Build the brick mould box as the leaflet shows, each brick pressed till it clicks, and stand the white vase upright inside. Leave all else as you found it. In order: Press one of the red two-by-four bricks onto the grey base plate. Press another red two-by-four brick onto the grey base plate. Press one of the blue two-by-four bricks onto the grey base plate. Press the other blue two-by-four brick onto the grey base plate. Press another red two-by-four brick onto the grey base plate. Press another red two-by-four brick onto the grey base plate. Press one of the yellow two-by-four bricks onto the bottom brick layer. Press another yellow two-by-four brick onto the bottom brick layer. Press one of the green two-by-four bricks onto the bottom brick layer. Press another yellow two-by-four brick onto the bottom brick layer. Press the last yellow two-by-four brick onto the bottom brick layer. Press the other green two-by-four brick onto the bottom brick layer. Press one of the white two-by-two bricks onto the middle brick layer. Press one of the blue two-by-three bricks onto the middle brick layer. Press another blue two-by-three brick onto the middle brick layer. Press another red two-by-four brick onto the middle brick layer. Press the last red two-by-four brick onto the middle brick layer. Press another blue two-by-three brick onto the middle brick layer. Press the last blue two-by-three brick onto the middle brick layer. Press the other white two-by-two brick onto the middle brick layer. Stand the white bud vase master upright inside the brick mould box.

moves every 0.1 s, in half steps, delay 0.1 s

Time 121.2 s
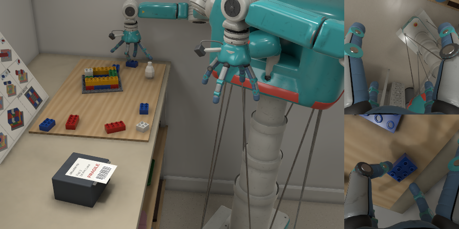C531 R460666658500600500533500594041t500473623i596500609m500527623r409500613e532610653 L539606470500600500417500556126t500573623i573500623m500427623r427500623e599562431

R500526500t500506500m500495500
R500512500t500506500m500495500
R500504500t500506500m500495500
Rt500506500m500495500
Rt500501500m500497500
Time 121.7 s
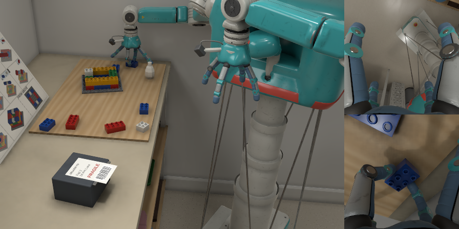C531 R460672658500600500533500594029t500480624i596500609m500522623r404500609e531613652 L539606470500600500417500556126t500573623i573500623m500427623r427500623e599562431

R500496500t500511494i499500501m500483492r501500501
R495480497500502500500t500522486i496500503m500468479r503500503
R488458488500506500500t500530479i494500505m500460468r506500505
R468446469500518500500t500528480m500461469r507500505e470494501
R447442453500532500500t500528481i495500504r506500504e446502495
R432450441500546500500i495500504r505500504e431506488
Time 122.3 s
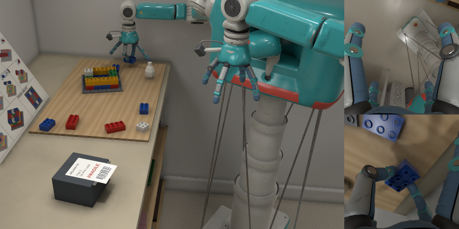C531 R457664654500600500539500592025t500482622i591500613m500520623r409500613e528611652 L540606470500600500417500556126t500573623i573500623m500427623r427500623e599562431

R430458438500556500500i494500504r506500504e421510482
R429466436500560500500e421508478
R429470436500562500500e420486484
R427474436500562500500i496500502r504500502e423466488
R427482434500560500500i495500503r504500502e422460484
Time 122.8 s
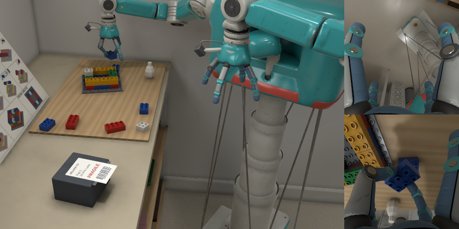C531 R437654637500600500579500561025t500483622i584500618m500521623r417500618e508611648 L539607470500600500417500556126t500573623i573500623m500427623r427500623e599562431

R427490432500556500500i495500503r505500502e422472472
R432498437500548502500e428492462
R454516460500528502500i497500501r504500502
R481532483
R495526497
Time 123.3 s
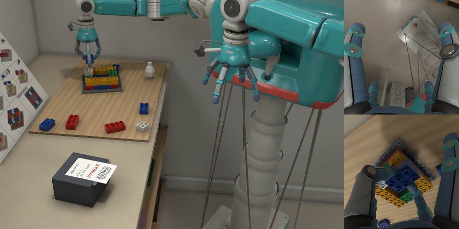C531 R419655620500600500598500520025t500483622i578500621m500521623r423500621e488607640 L539607470500600500417500556126t500573623i573500623m500427623r427500623e599562431

R500512500i498500501
hold
hold
R502498502
hold
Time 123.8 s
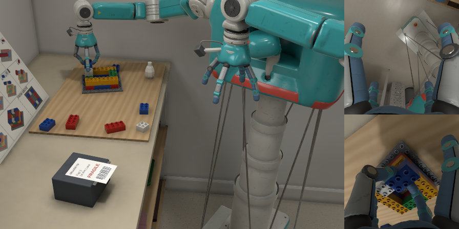C531 R419657620500600500598500520025t500483622i576500622m500521623r424500622e488608639 L539606470500600500417500556126t500573623i573500623m500427623r427500623e599562431

hold
hold
R501502494
R501508486500500498500
R502512487
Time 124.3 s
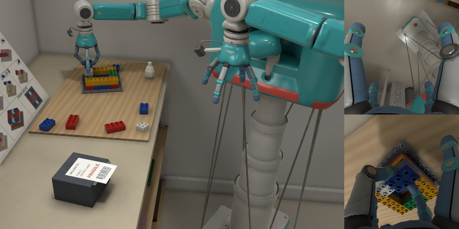C531 R419659619500600500598500520025t500483622i576500622m500521623r424500622e488608639 L539606470500600500417500556126t500573623i573500623m500427623r427500623e599562431

R501512496
R502510502
R500508502
hold
hold
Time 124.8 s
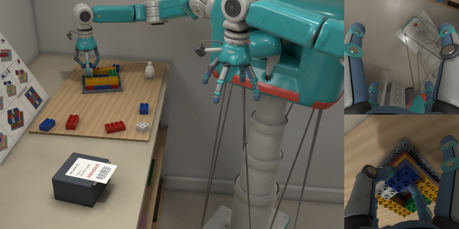C531 R419661618500600500598500520024t500483622i576500622m500521622r424500622e488609638 L540606470500600500417500556126t500573623i573500623m500427623r427500623e599562431

R500512502
R500518502
R500522502
R500526502
hold
hold
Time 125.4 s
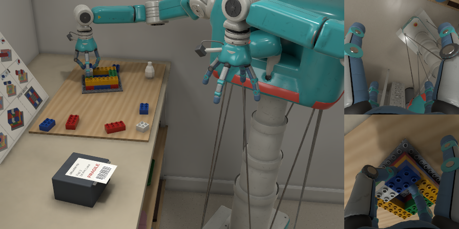C531 R419662618500600500598500520024t500483622i576500622m500521622r424500622e488610638 L540606470500600500417500556126t500573623i573500623m500427623r427500623e599562431

hold
R502510502t500515492m500477489
R502502502t500499500m500499500
R502500502t500499500m500501500
R502494502t500498500m500502500
R502472502
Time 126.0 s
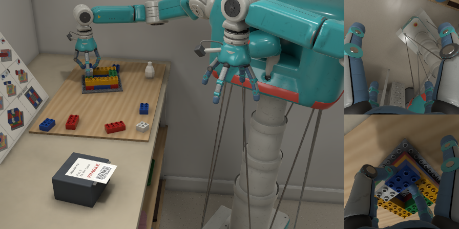C531 R419661618500600500598500520028t500481622i576500622m500523622r424500622e488609638 L539607470500600500417500556126t500573623i573500623m500427623r427500623e599562431

R508450509m500499500
R535452534504496501500t500494500i507500497m500504500r493500497e534484528
R564470562511492502500t500492501i512500493r488500493e567490545
R579492575515490503500i512500493m500505501r485500490
R579510575515490505500t500496501i509500494r488500491
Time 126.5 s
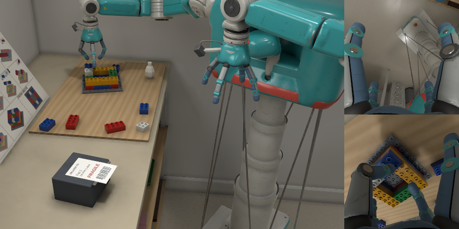C531 R428652627499600505597500524038t500474622i583500618m500526622r417500618e500605647 L539607470500600500417500556126t500573623i573500623m500427623r427500623e599562431

R569522567513492504500i509500493r490500493
R557530555511494502500i508500494
R537536536506496501500t500499500i506500495r496500497
R519534517
R507520507i502500498
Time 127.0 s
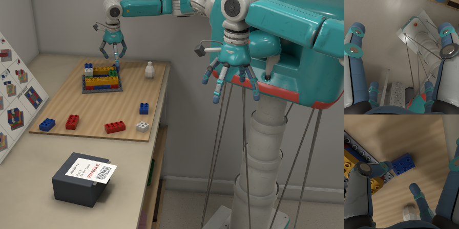C531 R443659641495599514596500529043t500472623i594500610m500528623r405500609e515605653 L539606470500600500417500556126t500573623i573500623m500427623r427500623e599562431

hold
R500498500
hold
R500500500
R498514500
R498530502502500500500
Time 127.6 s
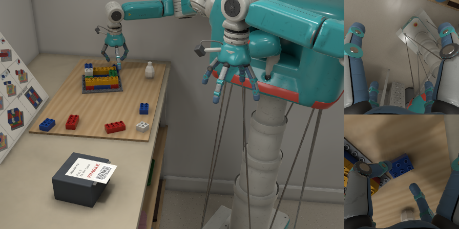C531 R444662642495599514596500529043t500471623i596500608m500528623r404500609e516606653 L539606470500600500417500556126t500573623i573500623m500427623r427500623e599562431

R498538502e500524490
R498536500t500504500m500496500
R500526500t500505500m500495500
R502512502m500495500
R502504502t500505500m500495500
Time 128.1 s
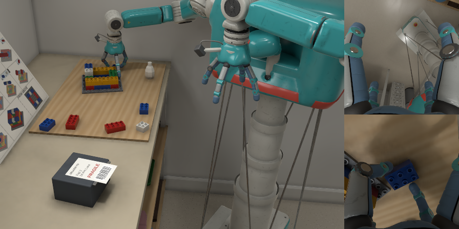C531 R443671642496599515596500529038t500474623i596500608m500526623r404500609e515611650 L539606470500600500417500556126t500573623i573500623m500427623r427500623e599562431

Rt500505500m500495500
Rt500505500m500495500
Rt500505498m500492497
Rt500516491i496500503m500475486r502500502
R500494500t500526483i495500504m500463473r505500504
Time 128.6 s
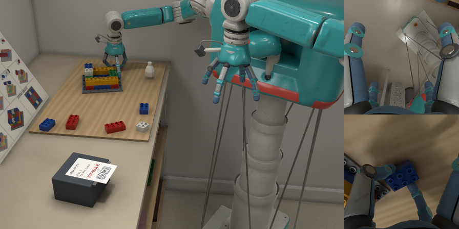C531 R443672643496599515596500529030t500479624i596500608m500522624r404500608e515611650 L539606470500600500417500556126t500573623i573500623m500427623r427500623e599562431

R500476500t500528481i495500504m500461469r505500505
R500454500i495500504r505500505
R499428496t500526483i495500504r505500504
R493412485i495500504m500461470r506500505
R479428451500498500500i494500504r505500504
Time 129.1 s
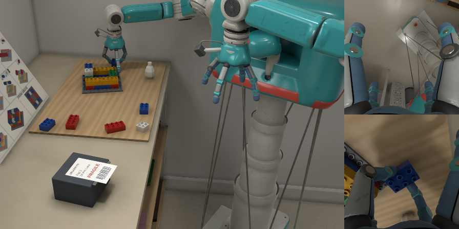C531 R443660642495599515596500530026t500481621i589500614m500520622r410500614e514604653 L539606470500600500417500556126t500573623i573500623m500427623r427500623e599562431

R463452417500494500500
R456468400500492500500i494500503r503500502e428504474
R455476396498492500500i494500503
R457484396498492500500i494500503
R457490398500490502500e418474462
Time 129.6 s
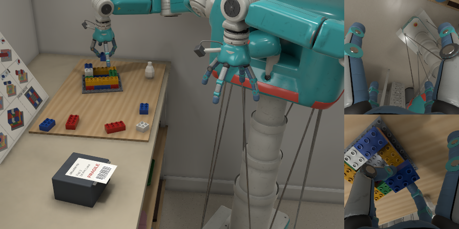C531 R434650621495599515594500534026t500481622i582500618m500520622r415500618e500604648 L539607470500600500417500556126t500573623i573500623m500427623r427500623e599562431

R457502400500492502500i496500502r501500501e421470459
R462516411500494500500
R476532445
R490540479i498500501r500500499
R500528498
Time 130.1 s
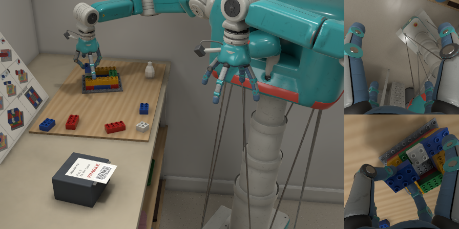C531 R424653597494599515591500540026t500481622i577500621m500520622r416500618e481600637 L539607470500600500417500556126t500573623i573500623m500427623r427500623e599562431

R502512502
hold
hold
hold
R501504508
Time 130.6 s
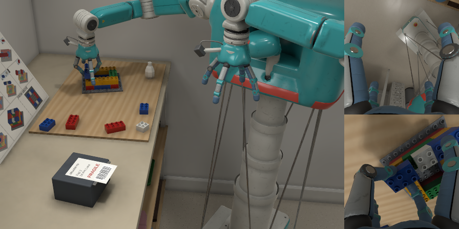C531 R424657596494599514591500540026t500481622i576500622m500520622r419500620e481602636 L539606470500600500417500556126t500573623i573500623m500427623r427500623e599562431

R500510512500500498500
R500512510
R501512504500500498500
R500510500
R500508500
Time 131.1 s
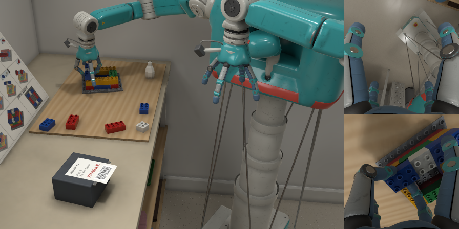C531 R424660598495599514592499540026t500481622i576500622m500520622r419500620e482603636 L539607470500600500417500556126t500573623i573500623m500427623r427500623e599562431

hold
hold
R500512500
R500518500
R500522500
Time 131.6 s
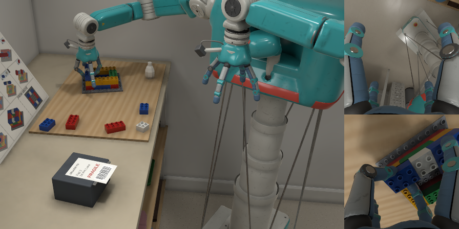C531 R424661598495599514591499540025t500482621i576500622m500521622r419500620e481603636 L540606470500600500417500556126t500573623i573500623m500427623r427500623e599562431

R500524502
hold
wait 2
R500510502t500514493m500477489r498500499
R500500502t500499500m500499500r499500500
R500498502t500499500m500501500
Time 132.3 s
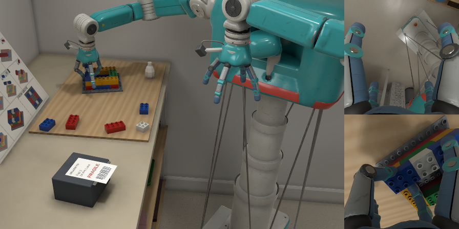C531 R423662598495599514592499540026t500482621i576500622m500521622r419500620e481603636 L540607470500600500417500556126t500573623i573500623m500427623r427500623e599562431

R502492500t500498500m500501500
R502470498
R500448488500502500500i501500499
R499452447498508500500t500497501i507500497m500503500r495500497
R497470405494516499500t500495501i511500494m500504500r491500494e452508450
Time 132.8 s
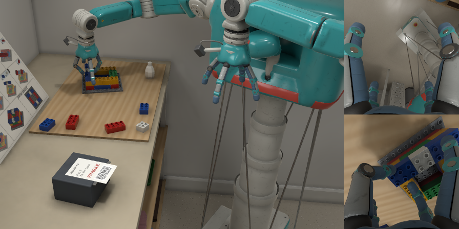C531 R423656597495599514592499540030t500479621i576500621m500523623r419500620e480601636 L539606470500600500417500556126t500573623i573500623m500427623r427500623e599562431

R493488385491522497500i515500491r492500495
R493500381491524497500t500496501i513500491r491500493e443502431
R495506383492526499500i510500493r493500494e449504430
R495508385490526500500i506500495e460526424
R495514385490526500500i504500497r495500496e469542416
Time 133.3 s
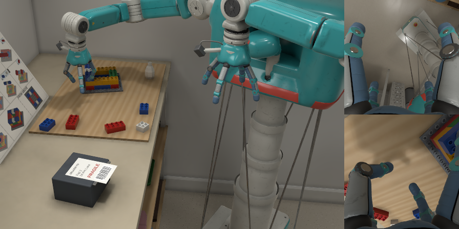C531 R422654563499600508598499518040t500473623i593500611m500527623r408500612e464604615 L539607470500600500417500556126t500573623i573500623m500427623r427500623e599562431

R495518385490524500500e474544413
R497520393492522501500e481540416
R498520409494518501500
R498520435496510501500
R499518460
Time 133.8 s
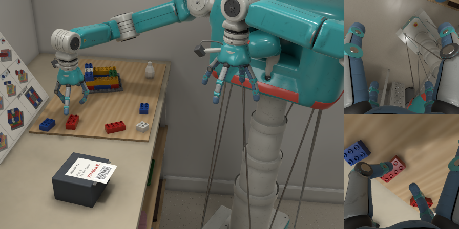C531 R421659537500600501600500499040t500473623i596500608m500527623r404500608e460613597 L539607470500600500417500556126t500573623i573500623m500427623r427500623e599562431

R501510482
R501502496498500500500
hold
hold
hold
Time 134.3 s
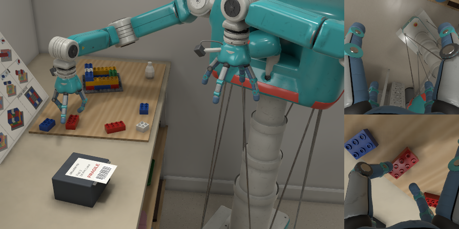C531 R421662531500600500600500498040t500473623i596500609m500527623r404500608e459615592 L539606470500600500417500556126t500573623i573500623m500427623r427500623e599562431

hold
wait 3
R498516502
R498534502498500500500
R500540502
R500536502t500503500m500497500
